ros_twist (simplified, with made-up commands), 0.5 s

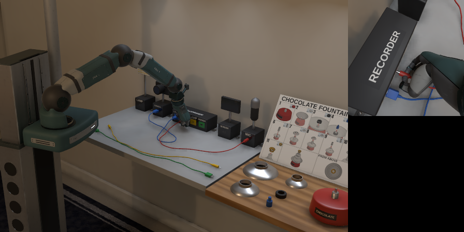R 361 617 25, -41 50 -76, 72 -34 -61, 1, tips 17 35 106, 18 57 108, 7 45 63. Base. Camera 1153 -1477 946, -34 86 -37, 93 37 1

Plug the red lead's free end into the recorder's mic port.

twist: {linear: {x: 0.007, y: 0.022, z: -0.001}, angular: {x: 0.00, y: 0.00, z: 0.00}}
gripper: {position: 0.000}
thumb: {thumb_x: 0.000, thumb_y: 0.000, thumb_z: 0.000}
index: {index_x: 0.000, index_y: 0.000, index_z: 0.000}
middle: {middle_x: 0.000, middle_y: 0.000, middle_z: 0.000}
cmd_vel: {linear: {x: 0.000, y: 0.000}, angular: {z: 0.000}}
